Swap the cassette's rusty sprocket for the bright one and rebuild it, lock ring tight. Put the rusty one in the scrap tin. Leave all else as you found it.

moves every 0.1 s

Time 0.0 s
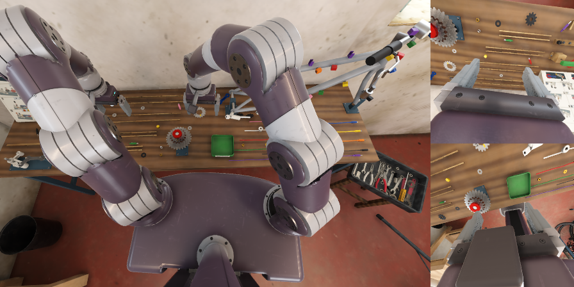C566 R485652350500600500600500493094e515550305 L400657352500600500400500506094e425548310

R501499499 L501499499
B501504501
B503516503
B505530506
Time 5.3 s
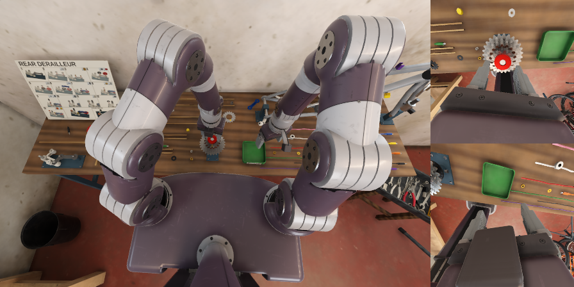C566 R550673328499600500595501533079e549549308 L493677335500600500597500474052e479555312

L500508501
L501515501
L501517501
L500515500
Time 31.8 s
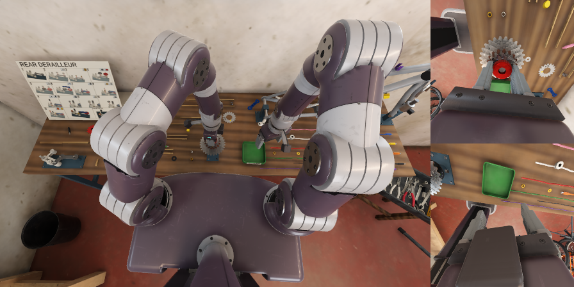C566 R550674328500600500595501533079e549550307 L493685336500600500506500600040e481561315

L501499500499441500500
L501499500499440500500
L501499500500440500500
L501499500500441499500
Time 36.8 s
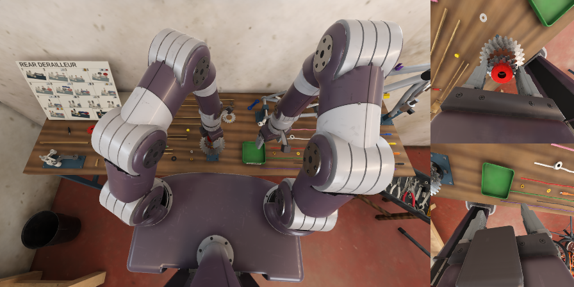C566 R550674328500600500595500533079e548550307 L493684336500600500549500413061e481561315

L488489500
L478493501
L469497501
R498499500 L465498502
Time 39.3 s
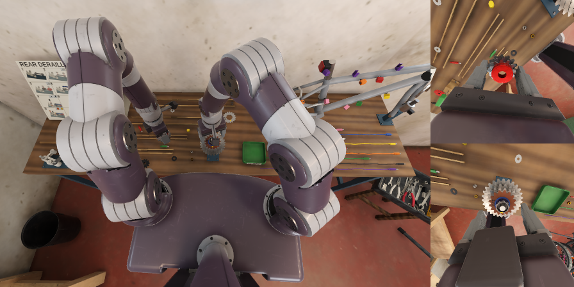C566 R494679336500600500595500533079e512560308 L441681339500600500549500413061e444557319

hold
hold
R501502498
R501504498
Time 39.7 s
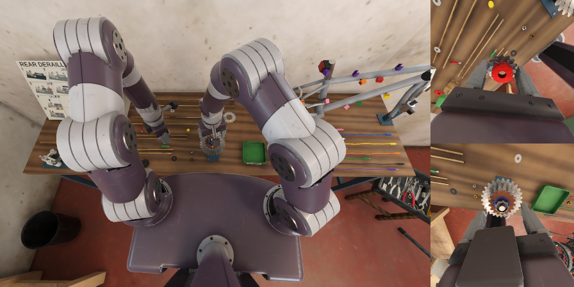C566 R494679336500600500595500533079e512560309 L442682339500600500549500413061e444557319

R501508498
R501511499
R501516499
R501518499
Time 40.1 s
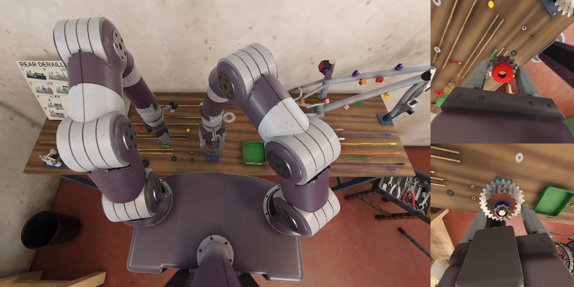C566 R494685336500600500595500533079e511564311 L442681339500600500549500413061e444557319

R500516499
R501511499
R501505499
R501501499
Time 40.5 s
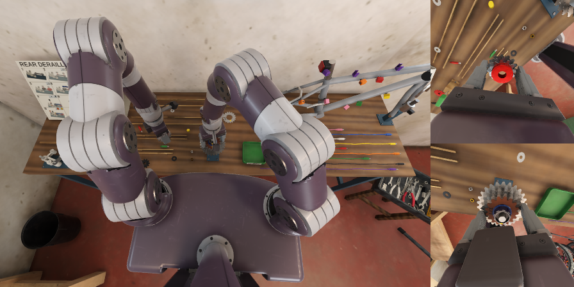C566 R494690336500600500595500533079e509568313 L442682339500600500549500413061e444557319

hold
hold
R501499499500500500460
R501499499499500500460
R501499499500500501460
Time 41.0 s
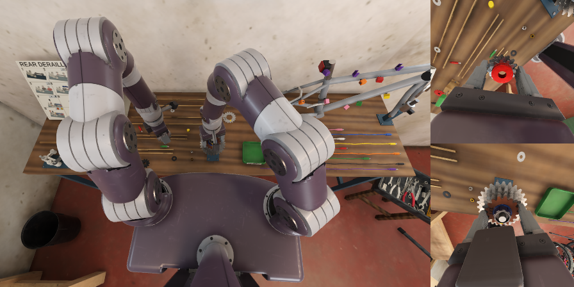C566 R494690336500600500595500533069e509568313 L442682339500600500549500413061e444557319

R501499499500500501490
R501499499500500500490
R501499499500500500490
hold
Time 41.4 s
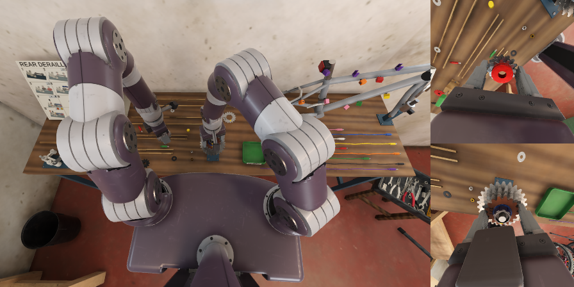C566 R494690336500600500595500533069e510568313 L442682339500600500549500413061e444557319

hold
R501495499
R501489499
R501484499
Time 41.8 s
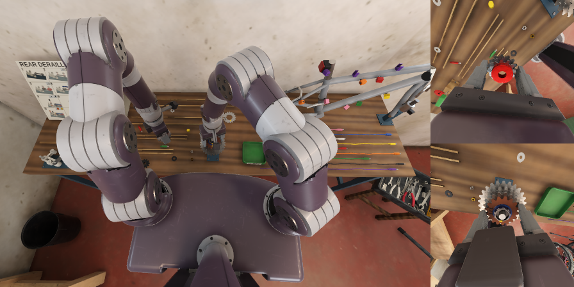C566 R494687336499600500595500533069e510567312 L442682339500600500549500413061e444557319

R502482499
R508483499500499500500
R515485499500497500500
R528491498500494500500
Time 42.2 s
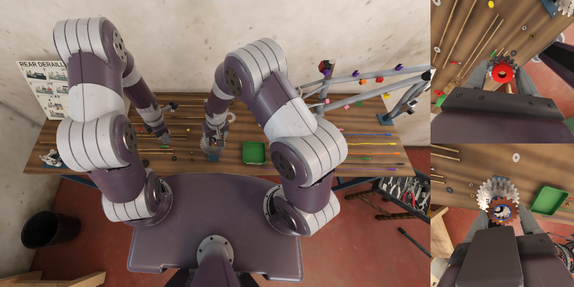C566 R498680336499600500593501536069e514561310 L442682339500600500549500413061e444557319

R540497497500492499500
R545504497500491499500
R544509497500491500500
R541518497500491500500
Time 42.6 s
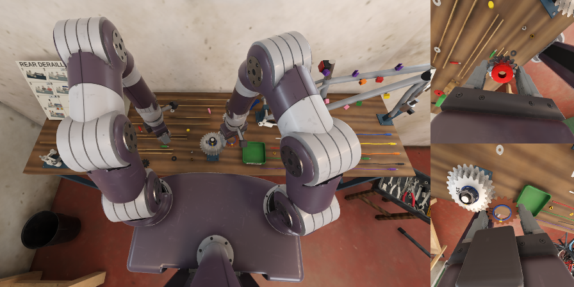C566 R516683335499600500588501548069e524560312 L441681339500600500549500413061e444557319

R537526497500492499500
R535531497501493499500
R535531497501493499500
R536531497501492499500
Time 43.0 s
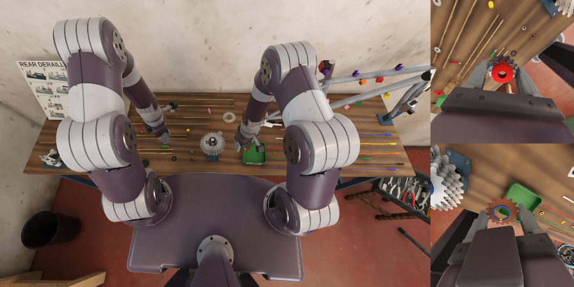C566 R531696334500600500582500557069e532569320 L442681339500600500549500413061e444557319

R535530497500492500500e525527524 Le500500499
R532528497500493500500e526526521
R528525499501494500500e524525511 Le500501502
R519519500501496500500
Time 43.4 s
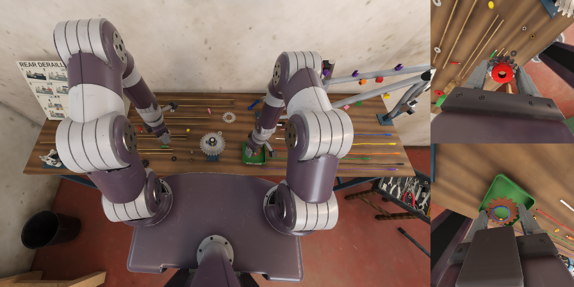C566 R544708333500600500576501565069e543580328 L441682339500600500549500413061e444557318

R509512499
R503506498
hold
hold
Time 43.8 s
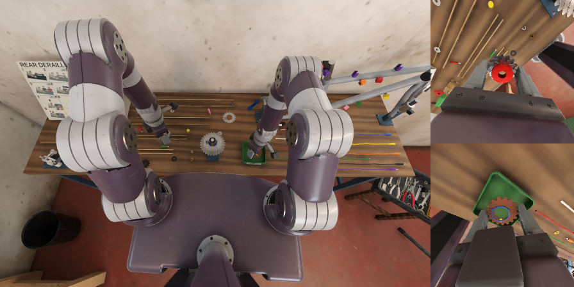C566 R545711333500600500576500565069e545584329 L442682339500600500549500413061e444557319

hold
R500504500
R499508500
R499514500
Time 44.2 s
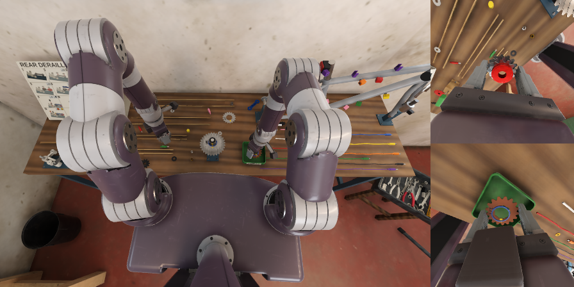C566 R545713333500600500576500565069e545586329 L441682339500600500549500413061e444557319

R500517500
R500515499
R500510499
R500505499
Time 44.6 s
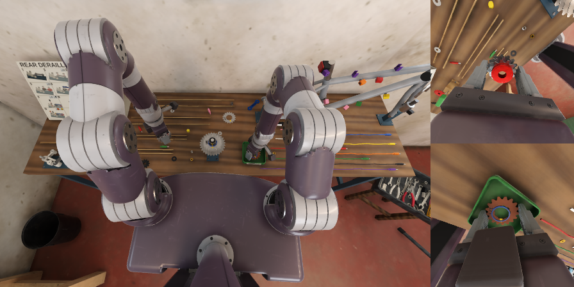C566 R545719334500600500576500565069e545592330 L441682339500600500549500413061e444557319

R500501499500499500510
R500499499500499500508
hold
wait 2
R501496499
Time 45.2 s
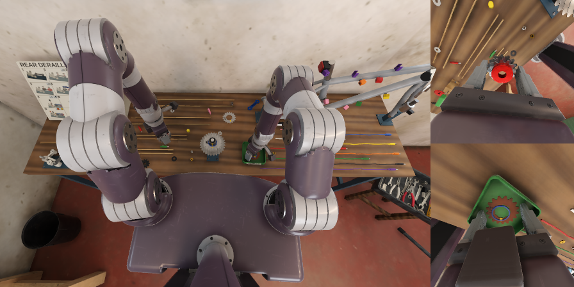C566 R545719334500600500575500566077e545592331 L441682339500600500549500413061e444557319

R501494499
R500495499
hold
hold
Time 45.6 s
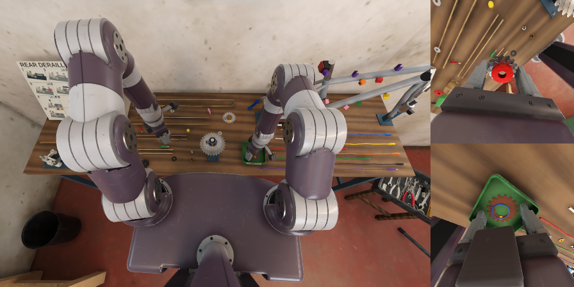C566 R545718334500600500575500566077e545591330 L441682339500600500549500413061e444557319

hold
R500500498501500500485
R499499496501500500471
R499499496
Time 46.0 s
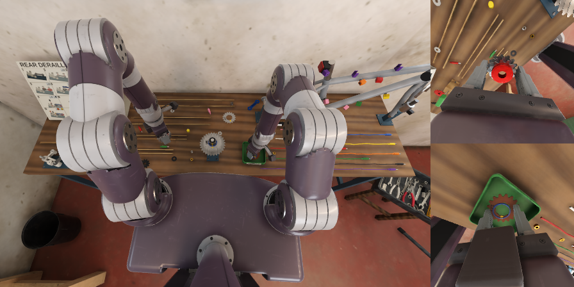C566 R544718333500600500575500566048e544591330 L441682339500600500549500413061e444557319

hold
R500501498
R500503499
R500504499
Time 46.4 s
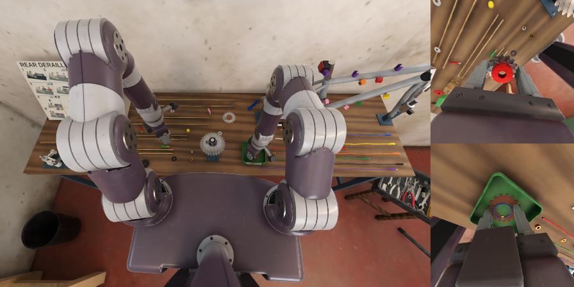C566 R544719332500600500575500566048e544592330 L441682339500600500549500413061e444557319

R500503500
hold
R501500499
hold
hold
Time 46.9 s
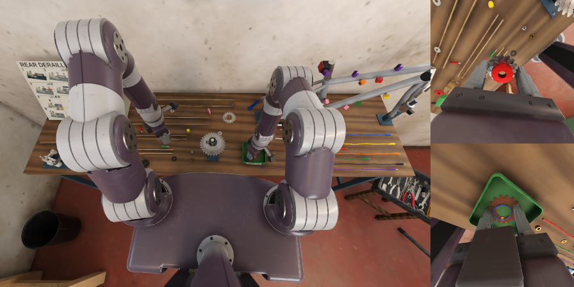C566 R544719333500600500575500566048e544593330 L442682339500600500549500413061e444557319

R500500499500500500497
hold
R500500499500500500497
hold
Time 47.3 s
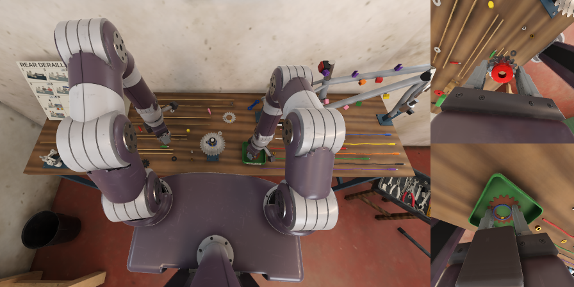C566 R544719333500600500575500566043e544593330 L441682339500600500549500413061e444557319

R500500499500500500497
hold
R500500499500500500497
hold
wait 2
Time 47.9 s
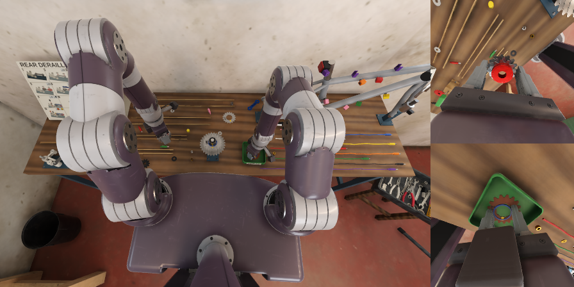C566 R544719333500600500575500566040e544592330 L441682339500600500549500413061e444557319

R500492499
R500483500
R496476507500501500500
R491474516
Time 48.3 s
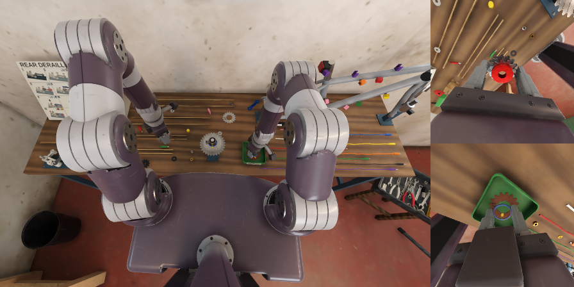C566 R544713334500600500575500566040e543587329 L441682339500600500549500413061e444557319

R485483530500501500500
R479493541500502500500
R476499546500502500500
R475499547500502500500
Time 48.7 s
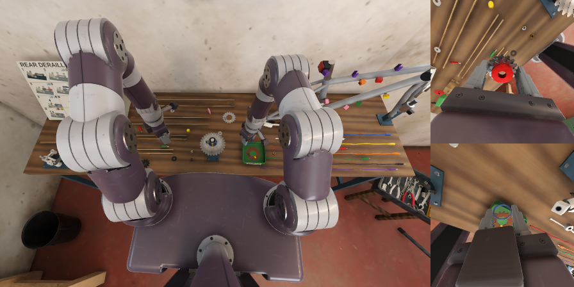C566 R536709350500600500577500564040e537585330 L442682339500600500549500413061e444557319

R475499546500502500500
R476499546501502501500
R476499546501502501500
R476500546501502501500
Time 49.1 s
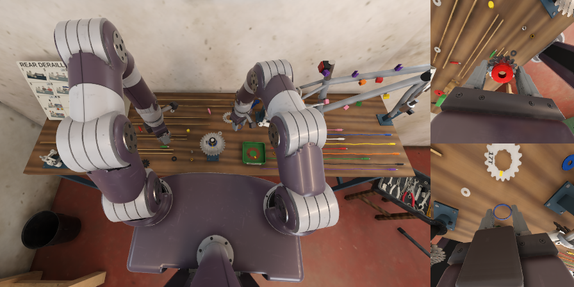C566 R526709370500600500579500561040e532592334 L442682339500600500549500413061e444557319

R476502545501502500500
R478505541501502500500
R486511527
R494516512
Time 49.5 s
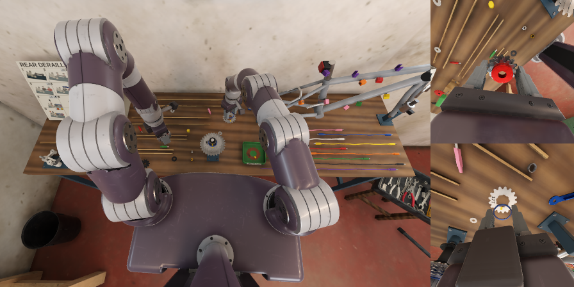C566 R517711386501600499581500559040e528607336 L442682339500600500549500413061e444557318

R499511503
hold
R501500499
hold
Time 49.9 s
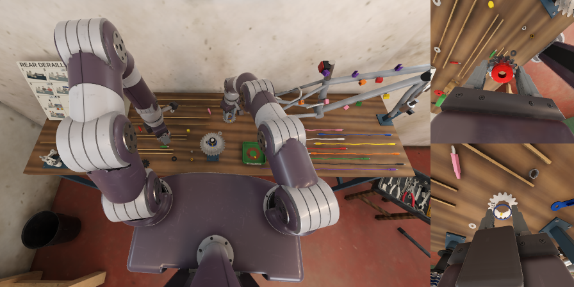C566 R516715387500600500580500559040e527611336 L442682339500600500549500413061e444557319

R501501499
R501505499
R501511500500500501500
R501512500
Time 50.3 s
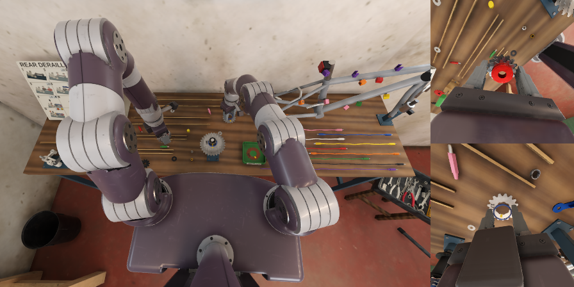C566 R517716387500600500580500559040e528614336 L442682339500600500549500413061e444557319

R501510499
R501505499501500500500
hold
hold
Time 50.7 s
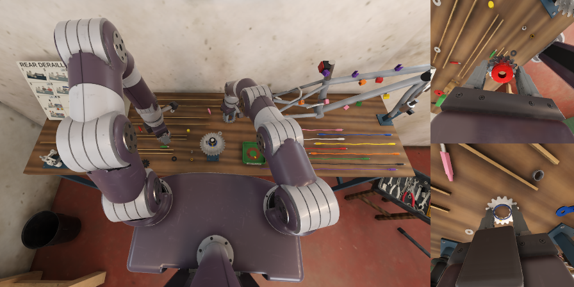C566 R517720387500600500581500559040e528617336 L442682339500600500549500413061e444557319

hold
R500498499
hold
hold
R501498499
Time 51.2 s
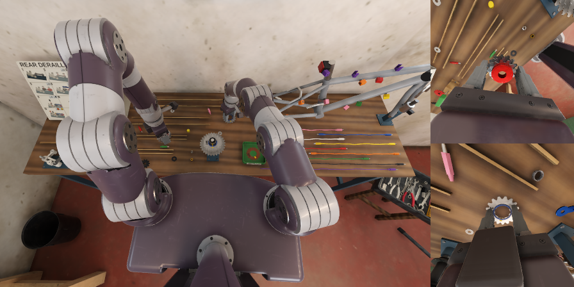C566 R517720387500600501581500559040e528617336 L442682339500600500549500413061e444557319

hold
R501499498499500500500
hold
hold
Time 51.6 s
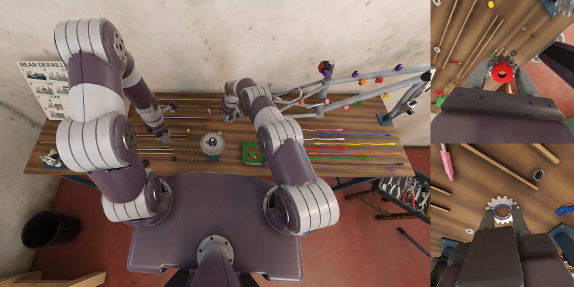C566 R517720387500600500581500559040e528617336 L442682339500600500549500413061e444557319

R500498500501500500537
hold
R501500499
R501501498
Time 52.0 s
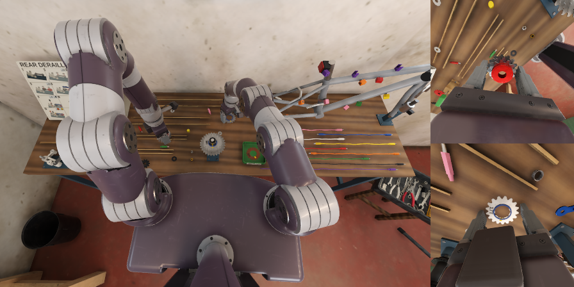C566 R517720387500600500581500559077e528617336 L442682339500600500549500413061e444557319

R501502499
R500501499500499500500
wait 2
R501500499
hold
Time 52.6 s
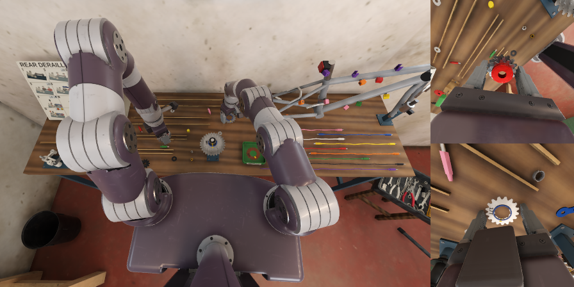C566 R517721387500600500580500560077e528618336 L442682339500600500549500413061e444557319

R501500499500500500497
hold
R501500498500500500497
hold
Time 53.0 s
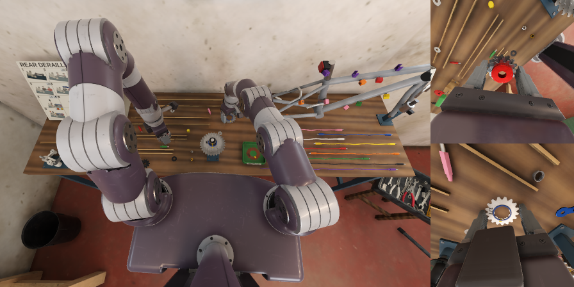C566 R517721387500600500580500560072e528618336 L442682339500600500549500413061e444557319

R500500498500500500497
hold
R501500499500500500497
R501500499
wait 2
